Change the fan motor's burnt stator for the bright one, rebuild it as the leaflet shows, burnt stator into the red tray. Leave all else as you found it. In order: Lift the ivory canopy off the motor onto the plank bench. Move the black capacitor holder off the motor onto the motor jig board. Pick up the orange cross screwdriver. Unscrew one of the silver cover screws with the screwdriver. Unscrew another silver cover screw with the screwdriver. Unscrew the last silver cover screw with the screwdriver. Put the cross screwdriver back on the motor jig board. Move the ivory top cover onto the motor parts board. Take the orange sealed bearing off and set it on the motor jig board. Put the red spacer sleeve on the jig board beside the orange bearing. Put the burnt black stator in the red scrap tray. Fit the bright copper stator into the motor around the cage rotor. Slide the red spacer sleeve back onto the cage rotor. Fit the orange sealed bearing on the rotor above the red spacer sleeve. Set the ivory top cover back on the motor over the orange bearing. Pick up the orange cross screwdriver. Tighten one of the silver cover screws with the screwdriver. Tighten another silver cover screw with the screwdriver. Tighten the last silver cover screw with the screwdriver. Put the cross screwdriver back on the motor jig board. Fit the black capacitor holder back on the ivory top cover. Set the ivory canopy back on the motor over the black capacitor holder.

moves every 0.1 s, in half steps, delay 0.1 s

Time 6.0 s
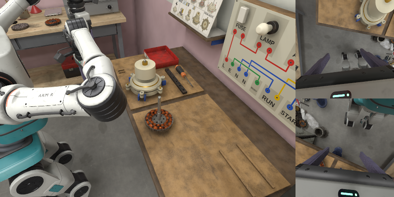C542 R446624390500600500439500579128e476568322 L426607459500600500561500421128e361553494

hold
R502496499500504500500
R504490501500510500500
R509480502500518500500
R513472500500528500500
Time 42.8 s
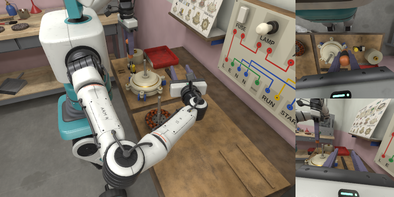C542 R534613419494506600600499506054e485598299 L477616463500600500445500583029e460557535

L500504500500388500500
L501504502500390500500e482468497
L501504502500390500500
L501504502500388500500e481468493
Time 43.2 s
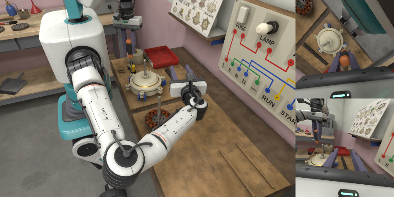C542 R534612419494506600600499506054e485598299 L478616463499600500401499515029e456550535

L499504498502388499500
L498504499502390499500e482464489
L499504502500390500500
L498504501500388500500e478466488
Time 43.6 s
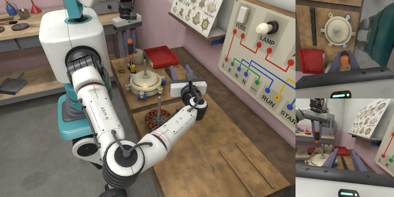C542 R534613419494506600600499506054e485598300 L477616463500600500417500445029e452542533

L498504501500388500500
L498504501500390500500e477462480
L498504501500390500500
L500504500501390502500
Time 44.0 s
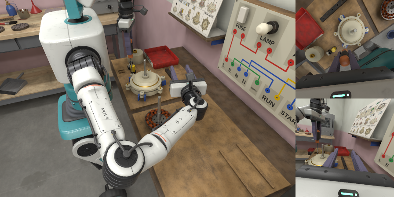C542 R534612419494506600600499506054e485598299 L477616463500600500485500401029e447535530

L500504500501390502500e479462473
L498506499500388500500
L497506497502388499500
L498506499500390500500
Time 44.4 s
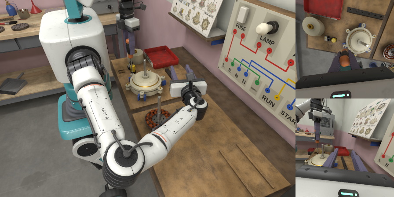C542 R534612419494506600600499506054e485598300 L477616463500600500570500429029e441527525

L498506501498414501500e490488488
L498506501498458501500
hold
hold
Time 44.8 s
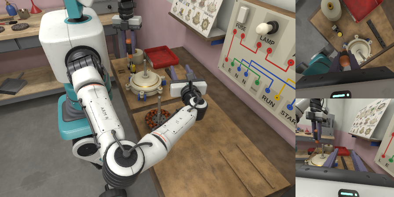C542 R534612419494506600600499506054e485598300 L477616463500600500598500480029e439523522

hold
L498498501
L499492498501506502500
L499490498501544502500
L498496501500584500500
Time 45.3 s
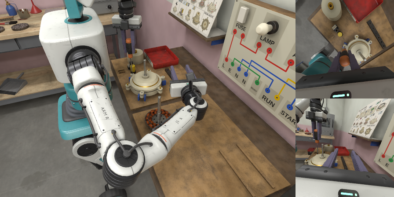C542 R534613419494506600600499506054e485598300 L477616463500600500598500479029e439523522

L500500500500602500500e523536529
L501500502500606500500
L500498500500606500500e523534522
L500500500500606500500
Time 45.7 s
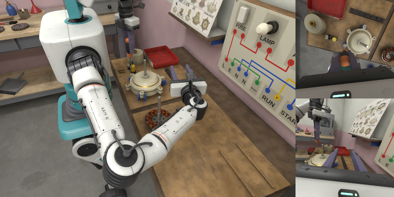C542 R534613419494506600600499506054e485598299 L477615463500600500560500420029e444531528

L502500499501606502500e526534517
L502500499501606502500
L500500500500606500500e519532513
L500500500500606500500
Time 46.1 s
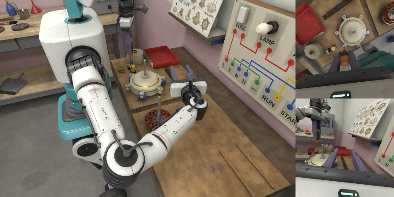C542 R534612419494506600600499506054e485598299 L477615463499600500484500401029e449539532

L500500500500606500500e518532511
L500500500500606500500
L500500500500606500500e517530508
L500500500500606500500
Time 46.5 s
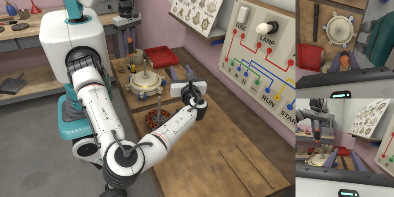C542 R534613419494506600600499506054e485598299 L477615463500600500418500443029e453546534

L502500499500606500500e518530505
L500500500500606500500
L500500500500606500500e517530501
L499500498500606500500
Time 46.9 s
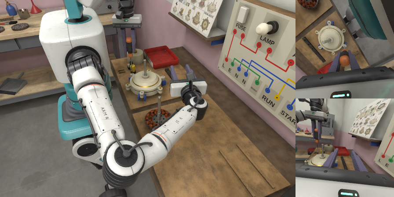C542 R534612419494506600600499506054e485598299 L477615463500600500402500520029e457553535

L501500498500606500500e516528499
L500500500500606500500
L498500501500606500500
L500500500500606500500e516530497
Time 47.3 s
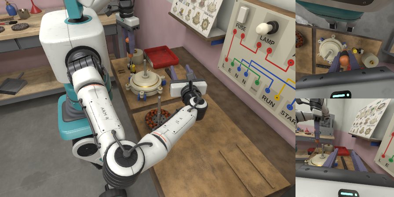C542 R534612419494506600600499506054e485598299 L477615463500600500447500585029e461559535

L500500500500606500500e506510498
L500502500500600500500e499498498
L498508499500562500500
L499512498500514500500
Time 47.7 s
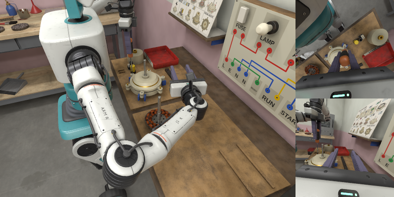C542 R534613419494506600600499506054e485598299 L477615463500600500522500597029e463563535

L500508500500458500500
L501504502498416501500e486478502
L501504502498396501500
L500504500500392500500
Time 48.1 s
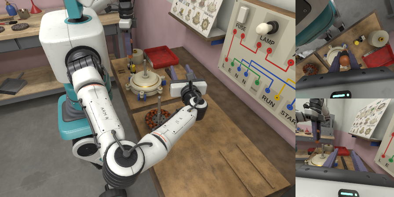C542 R534612419494506600600499506054e485598299 L477616463500600501509499600029e462561535

L500504500500392500500e485468498
L500504500500392500500
L500504500500390500500
L500504500500390500500
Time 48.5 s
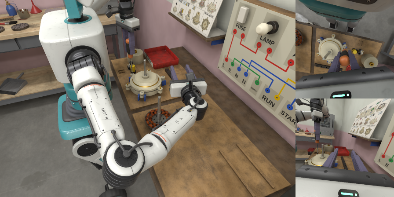C542 R534612419494506600600499506054e485598300 L477616463500600500435500576029e458555535

L500506500500392500500
L500506500500392500500
L500506500500390500500
L500506500500392500500e482470495
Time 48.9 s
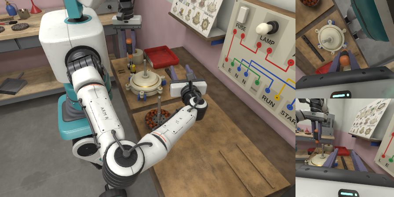C542 R534612419494506600600499506054e485598300 L477616463500600500400500496029e456550535

L500506500500392500500
L498506501500390500500e479468494
L498506501500392500500
L498506501500392500500e480468489
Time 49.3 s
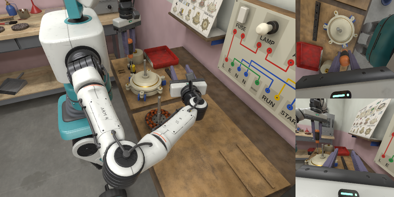C542 R534612419494506600600499506054e485598299 L477616463500600500434500425029e452543533

L498506501500392500500
L498506501500390500500e479466485
L499506502498390501500
L498506499500392500500e479464479
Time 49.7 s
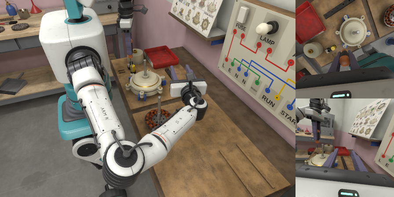C542 R534612419494506600600499506054e485598299 L477616463500600500498500400029e447536530

L500506500501392502500e479460473
L499506498501392502500
L498506499500392500500e477464471
L498504499500398500500
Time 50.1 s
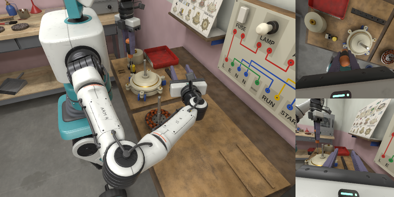C542 R534612419494506600600499506054e485598299 L477616463500600500571500430029e442528526

L499498502498436501500
L499492502498484501500
L498490501500540500500e505508509
L501494498501584502500e520522517
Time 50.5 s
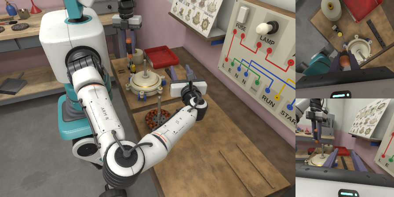C542 R534613419494506600600499506054e485598299 L477616463500600500598500478029e438524523

L502500499501602502500
L500500500500604500500
L500500500500606500500e524534524
L500500500500606500500
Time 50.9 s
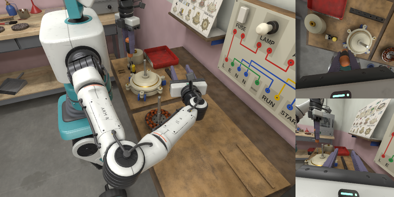C542 R534613419494506600600499506054e485598299 L477615463499600500568501426029e443530528

L500500500500606500500e522534519
L500500500500606500500
L502500499501606502500e521532515
L502500499501606502500
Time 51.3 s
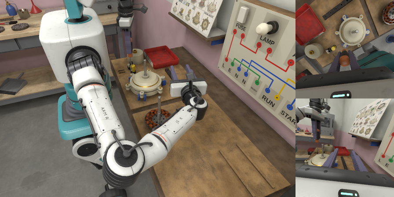C542 R534612419494506600600499506054e485598299 L477615463500600500484500401029e449538532

L501500502500606500500e518532511
L500500500500606500500
L502500499500606500500e519530507
L499500498500606500500
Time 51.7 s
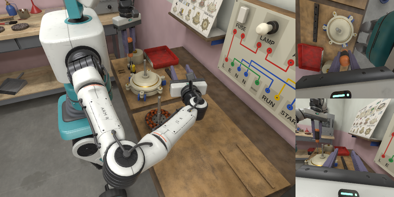C542 R534612419494506600600499506054e485598299 L477615463500600500418500443029e453545534

L500500500500606500500e514526506
L500500500500606500500e510518505
L499500498500606500500
L500500500500606500500e515528502
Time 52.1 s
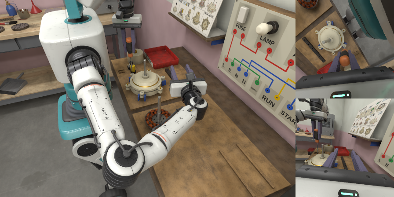C542 R534612419494506600600499506054e485598299 L477615463500600500401500510029e456551535

L500500500500606500500
L499500498500606500500e515528502
L500500500500606500500
L498500501500606500500
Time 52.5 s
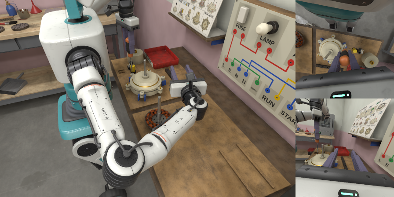C542 R534612419494506600600499506054e485598299 L477615463500600500447500585029e460557535

L500500500500606500500e514528498
L501500498501600502500
L502500499501562502500
hold
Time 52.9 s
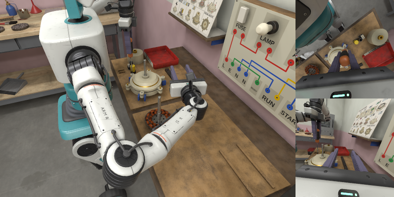C542 R534612419494506600600499506054e485598299 L477615463500600500522500597029e463564534

hold
L500498500500500500500
hold
hold
L496508499499500498500
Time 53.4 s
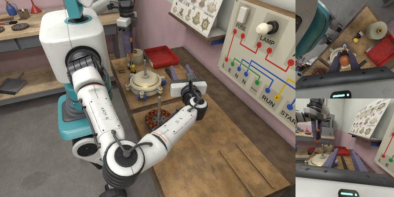C542 R534612419494506600600499506054e485598299 L478615463499600500532500595029e464565534

L496514499499494498500
L500510500500456500500
L500504500498416501500e487476504
L501504502498396501500
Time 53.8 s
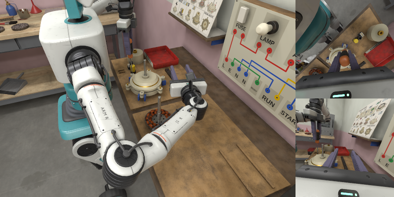C542 R534612419494506600600499506054e485598299 L477616463500600500526499597029e464565535

L501504502498392501500
L500504500500392500500e485470500
L500504500500392500500
L500504500500392500500e483470499
